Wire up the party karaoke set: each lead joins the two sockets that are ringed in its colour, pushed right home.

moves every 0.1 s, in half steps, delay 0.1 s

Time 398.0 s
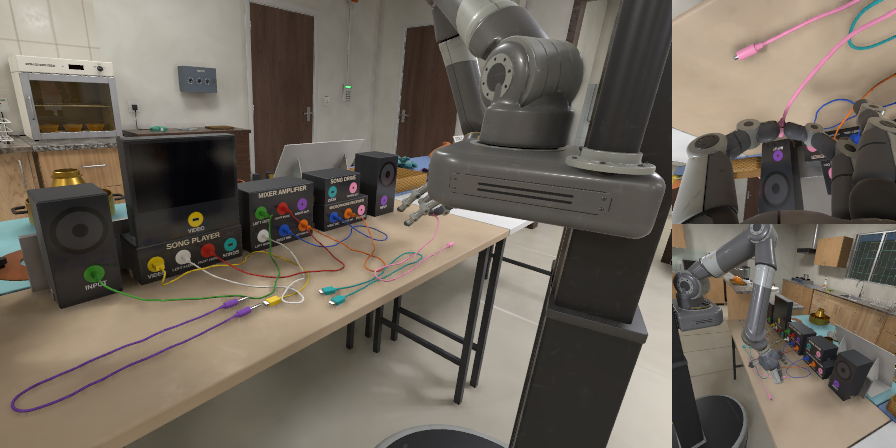C519 R576586531473586543409492459004t500482658i530597675m500510661r470594676e556437487

R429520562500472498500
R431532560502472500500
R435540558502474500500t500514491m500480487e473552526
R437542556502474500500t500516489m500476484e473558526
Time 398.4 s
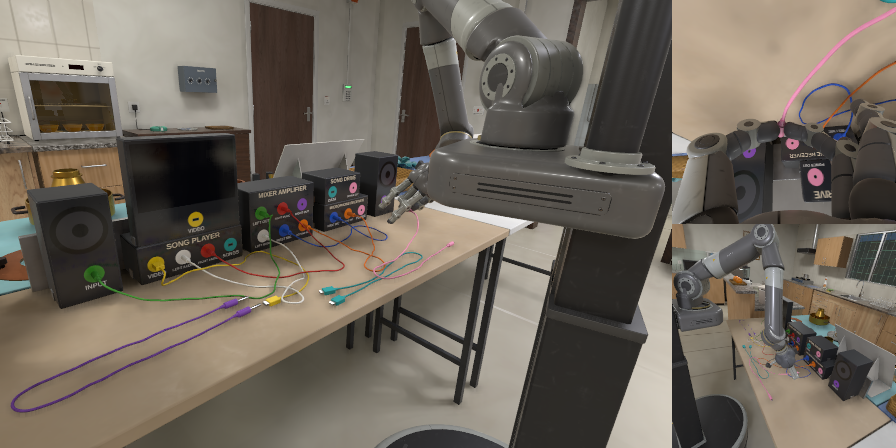C519 R560589545466587536420493440004t500483658i530595676m500510661r470594676e551442489

R437542558502472498500t500517488m500474482
R445536551502476498500t500519487i500501500m500473481r500502500
R454526543502486500500i500502499m500472481r500503499
R468516532500492500500i500503499m500471480r500503499
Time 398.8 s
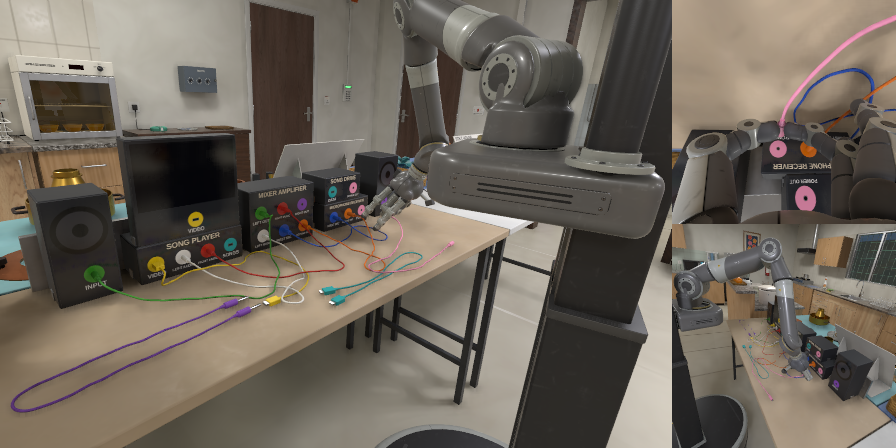C519 R547599557460587529434495425004t500483658i530595676m500510661r470595676e545454494

R479506521t500519488i500503499m500469477r500503499
R485500517t500520487m500469476r500501499
R487498515t500518489i500496501m500472480r500497501
R491500511t500515491i500494502m500477485r500494503
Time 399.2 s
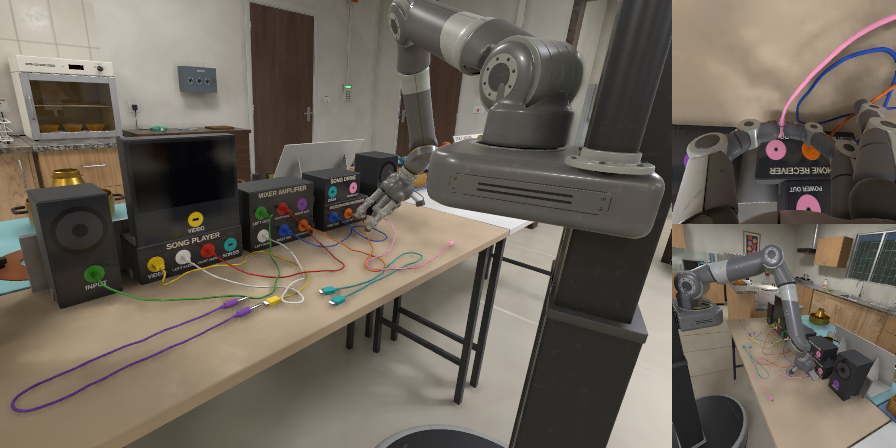C519 R541601563459587527437495423003t500483659i530599675m500509662r470598675e544458495

R494500506t500513492i500495502m500480487
Rr500498501
R500500500502500500500
hold
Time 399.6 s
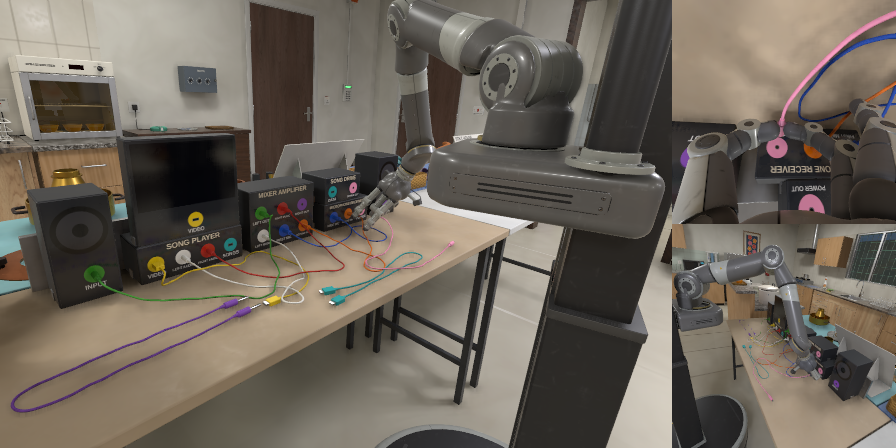C519 R539601564459587528437495423003t500483659i530594677m500509662r470593677e543459495

Ri500501500r500501499
hold
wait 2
R494498504
R489498511
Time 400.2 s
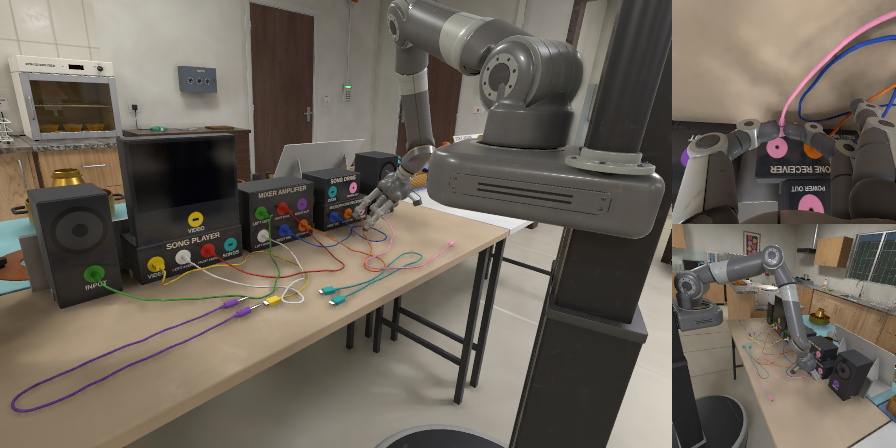C519 R539601564459587528437495423003t500483659i530595677m500509662r470594676e543459495

R483498515
R479496519498502500500
R479496521t500514492m500478486
R479496521t500516490m500475483r500501500
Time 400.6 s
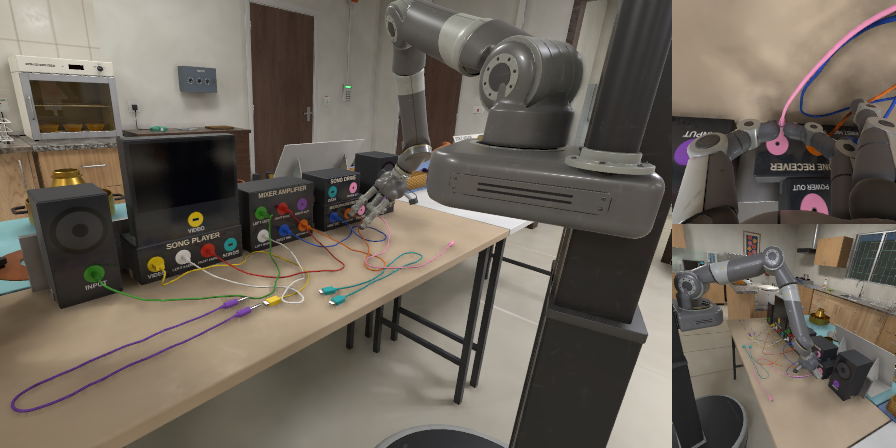C519 R536600567459587528436495423003t500483659i530595676m500509662r470594676e542460495

R485496517t500518488m500472479
R491498513t500521486m500469476
R494498508t500523485m500467473
R496500504t500525483m500464470
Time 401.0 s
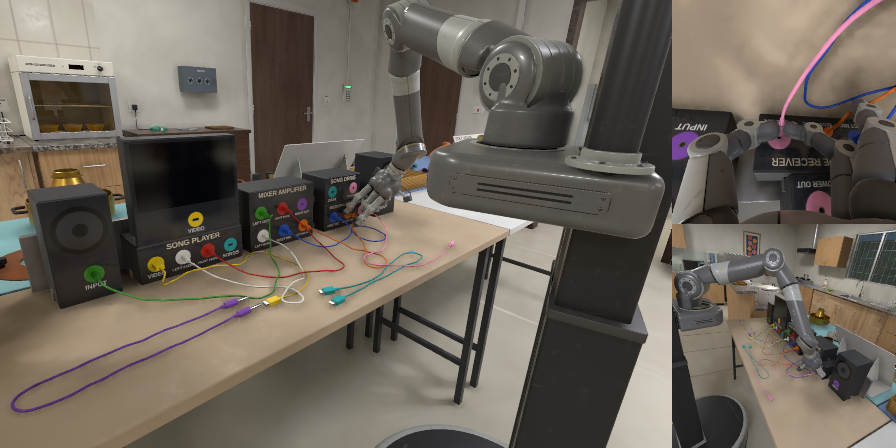C519 R532600571459587528436495423003t500483659i530595676m500509662r470595676e540461495

R498500502m500464469
R496500502t500525482
R496498502m500463469
R494498502
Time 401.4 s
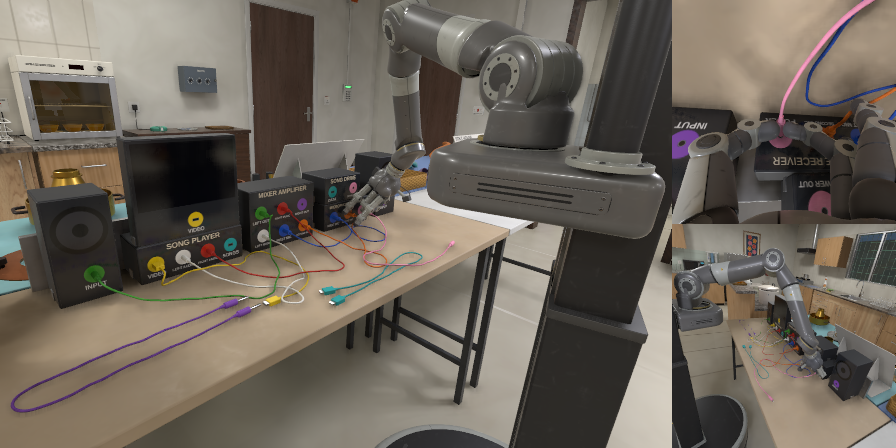C519 R532600572459587528436495423003t500483660i530595676m500509662r470595676e540462495

R494500502
R494500502
hold
R494498502
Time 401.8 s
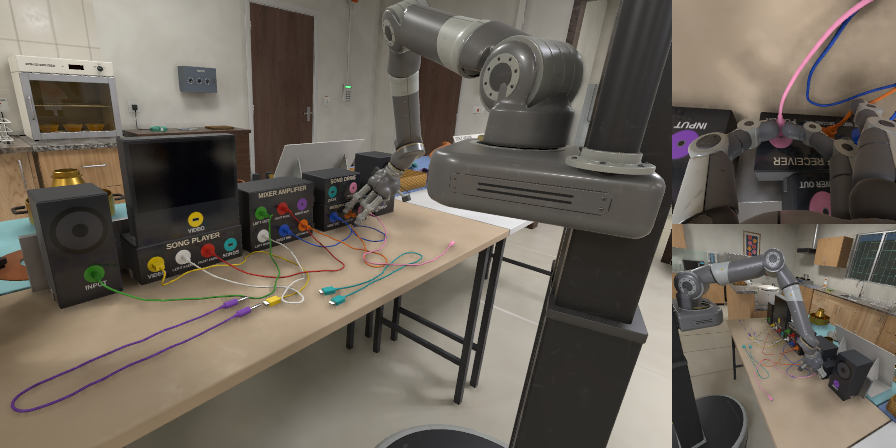C519 R532600572459587528436495423003t500482661i530595676m500508662r470595676e540462495

hold
hold
hold
hold
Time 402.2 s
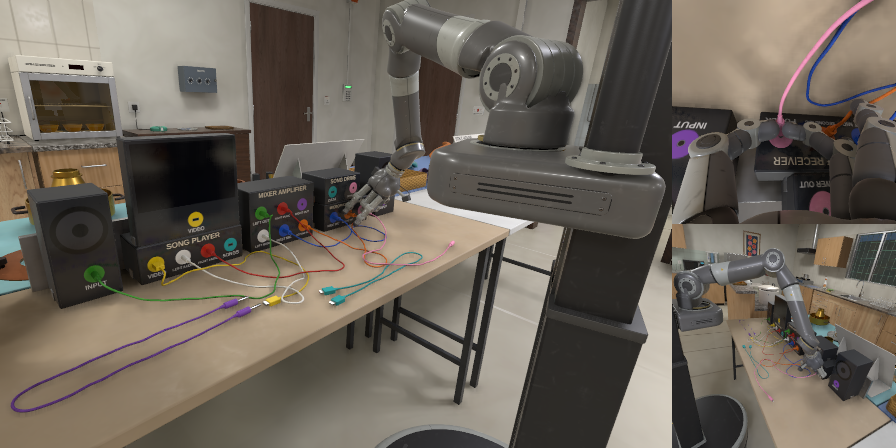C519 R532600572459587528436495423003t500482661i530595676m500508662r470595676e540462495

R494500504t500527480
R494500508
R496498506
R494496504500502500500
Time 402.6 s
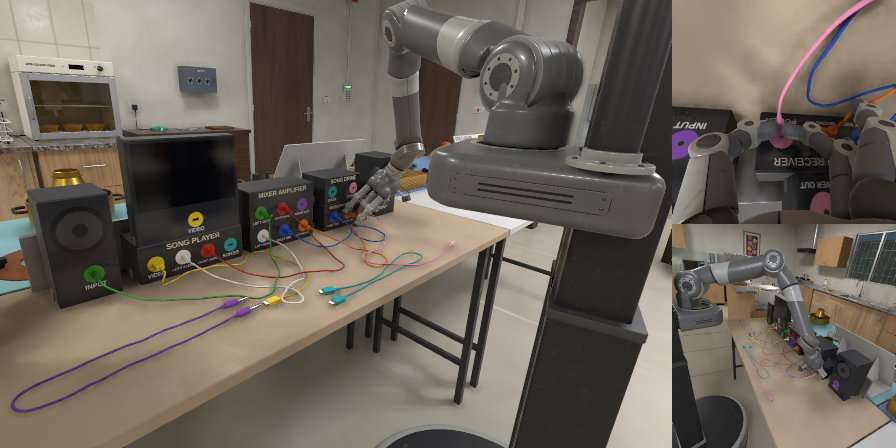C519 R532600572459587527436494423002t500482662i530595676m500507661r470596676e540462495

hold
R492498502
hold
R492500502
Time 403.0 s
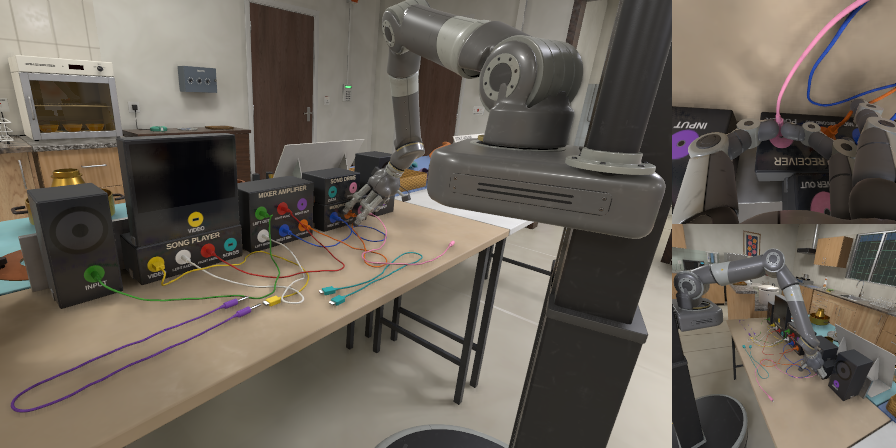C519 R532600572460587527436495423002t500481662i530595676m500506661r470596676e540462495

R494500504
hold
R494498502
R494496500
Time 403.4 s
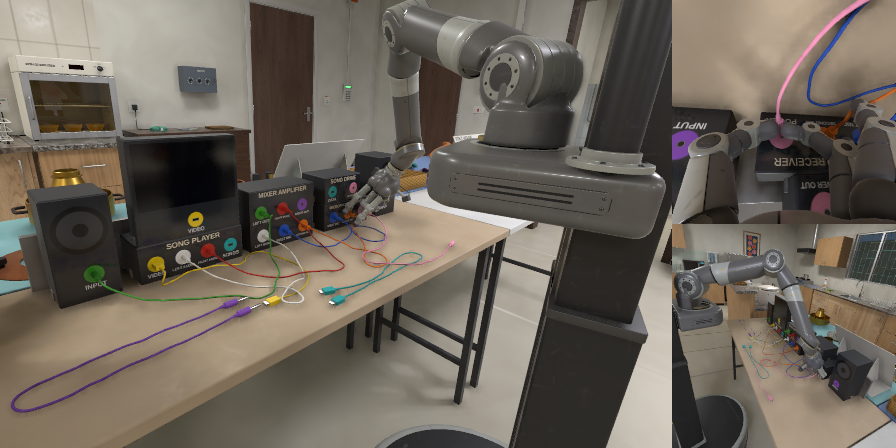C519 R532600573459587527436494423002t500481662i530595676m500506661r470596676e540462495

R492498500502500500500
hold
R492498500500500502500
hold
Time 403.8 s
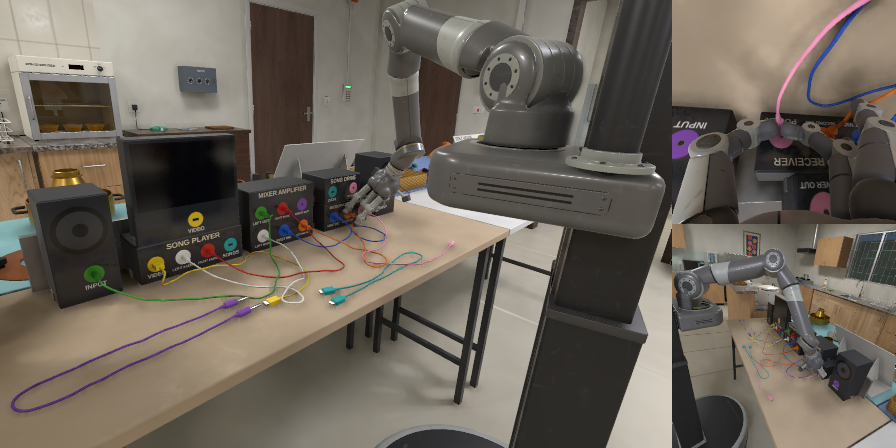C519 R532600572460587528436495423002t500481662i530595676m500506661r470596676e540462495

hold
R494498504
R494500508
R494498508
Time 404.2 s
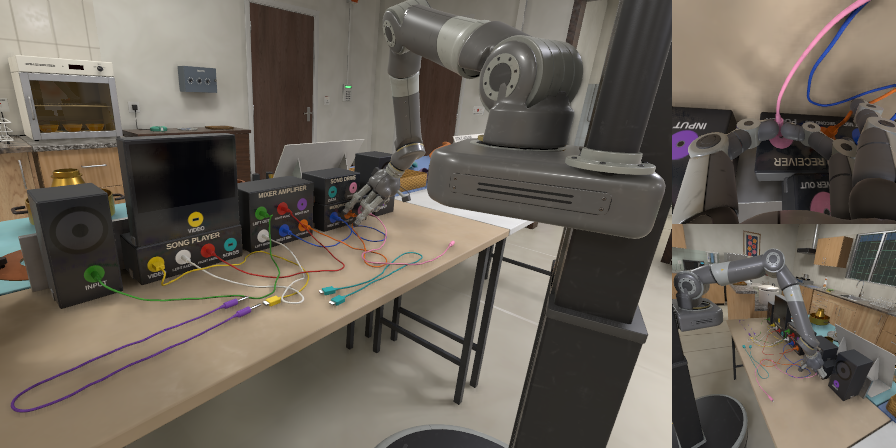C519 R532600572459587528436494423002t500481662i530595676m500506661r470596676e541462496

R494496506t500528478m500466472
R494498502t500525482m500471478r500498501
R494498500
R494500500
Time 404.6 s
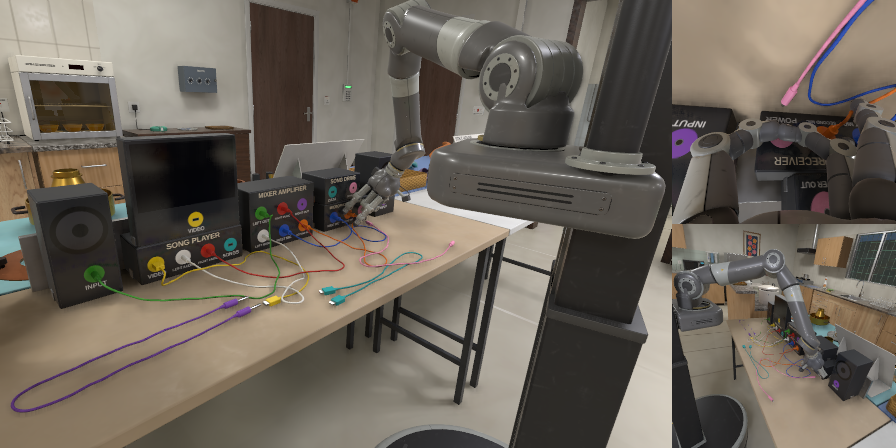C519 R531600573459587527437494422000t500485660i530595676m500501657r470596676e541463496

R494502502t500525481m500471477
R496502504498504500500
R498500504
hold
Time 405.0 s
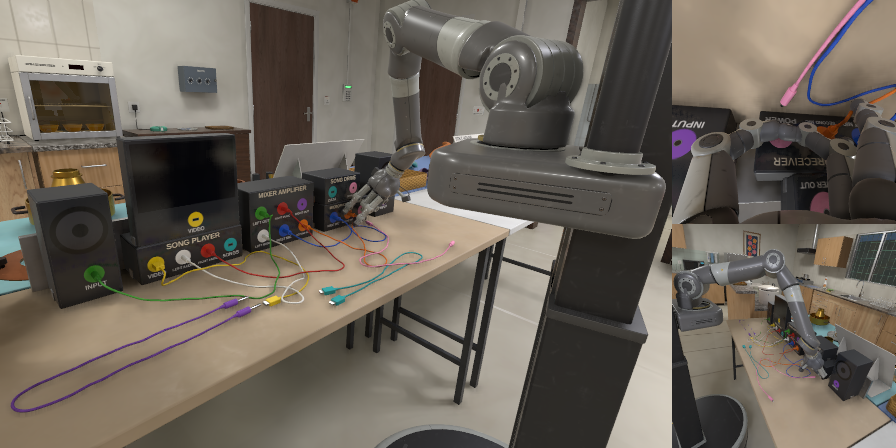C519 R531600573458587527437494422000t500485660i530595676m500501657r470596676e541463496

hold
R500500500500500500500
hold
hold
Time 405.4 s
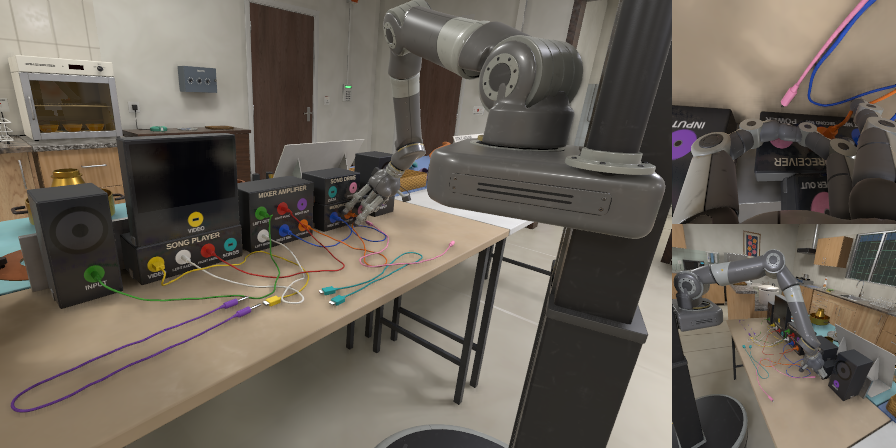C519 R532600573458587526438494422000t500485660i530595676m500501657r470596676e541463496

hold
hold
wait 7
R504500496
R508500492
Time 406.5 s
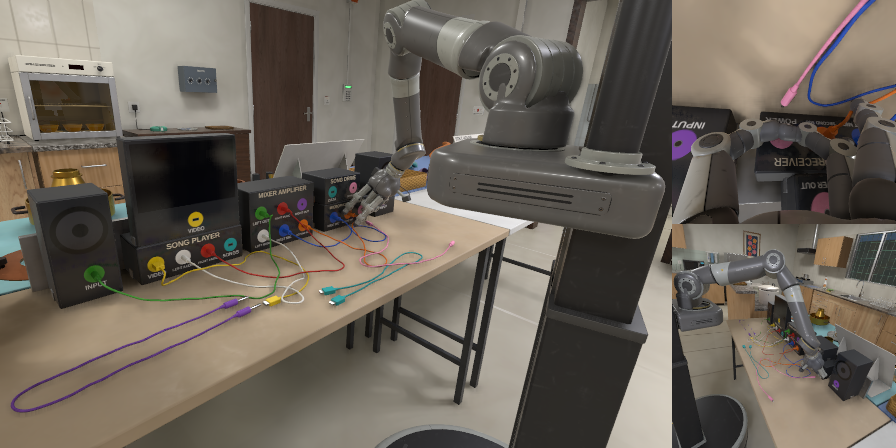C519 R532600573458587526438494422000t500485660i530595676m500501657r470596676e541463496

R515500483
R523502475500502500500
R526502470500502498500
R524502471500502498500
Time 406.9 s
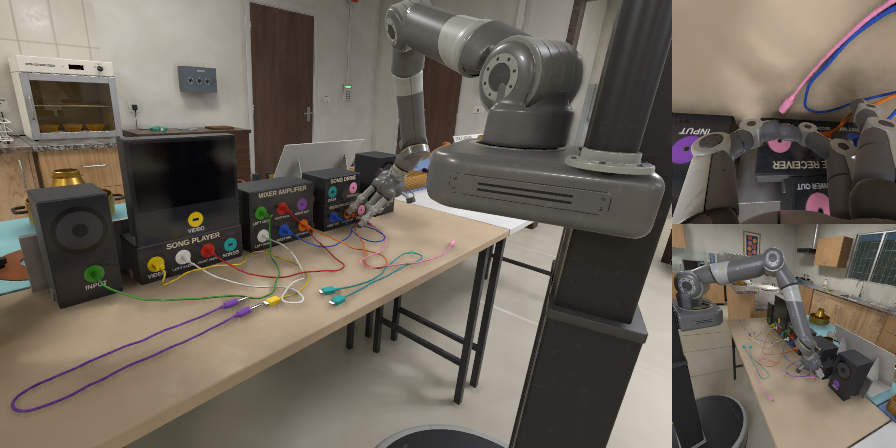C519 R536600569459587527437494423000t500485660i530595676m500501657r470595676e542461496

R517502477
R511502485t500514490i500501499m500489492r500501499
R506500494t500511492i500495502m500492494r500494502
R502500498t500511491i500491504m500492493r500491504
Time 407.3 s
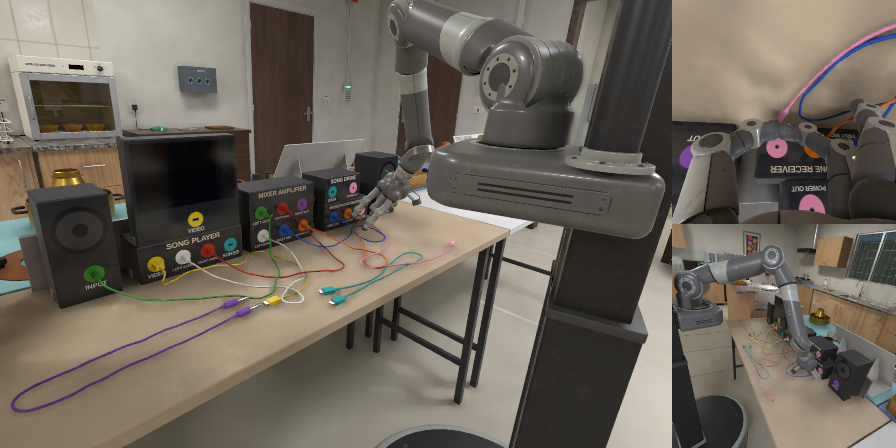C519 R539601564459587528436495423000t500485660i530595676m500502657r470595676e543459495

Rt500513490m500488491r500491503
Rt500509492i500491503m500493495r500491503
Rt500505495i500493502m500498499r500491503
Rt500500498i500496501m500504503r500494502
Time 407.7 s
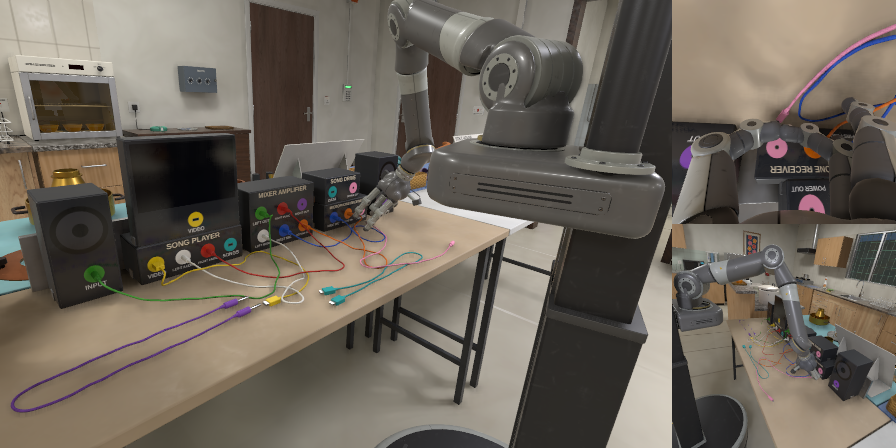C519 R539601564459587527436494423000t500486659i530584681m500504656r470583680e543459495

Ri500509496m500504503r500510497
Rt500500498i500518493m500504503r500520492
Ri500518493
R496502502t500497500i500516492m500505501r500517491
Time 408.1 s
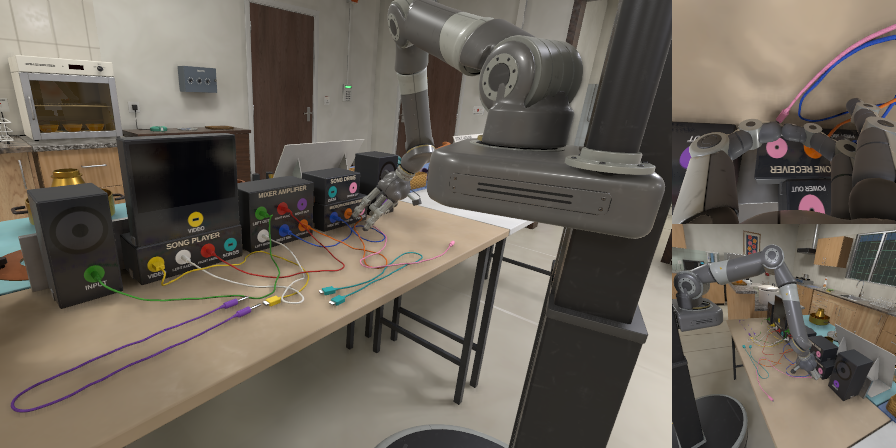C519 R539601564459587527436494423000t500485657i530595676m500508658r470594677e543459495

R492504504500498502500t500492501i500520488m500512502r500520488
R488506509t500489501i500520486m500515501r500518489
R487506511498496502500i500515489m500512501r500514490
R485506511498496504500t500495500i500510492m500506500r500511492
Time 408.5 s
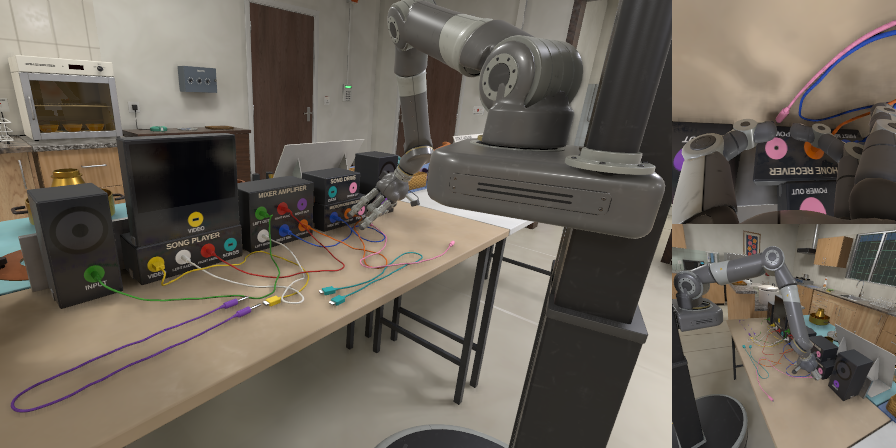C519 R538602565458587527437494423016t500479658i530615665m500518660r470614665e543460496

R486506509498498504500
R492504504500498502500
R498500500t500501500m500499500r500501499
hold
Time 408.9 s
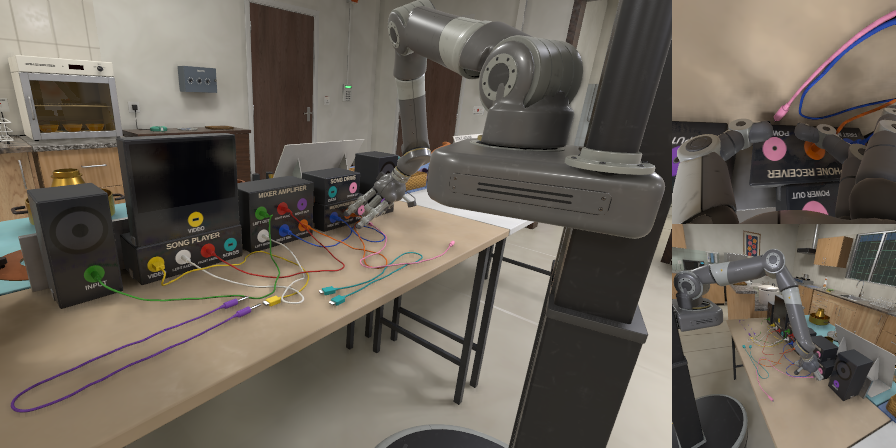C519 R535603567456586525439492421026t500474658i530624658m500524660r470624657e544463497

hold
R500512500m500499500
R500524500
R500530500
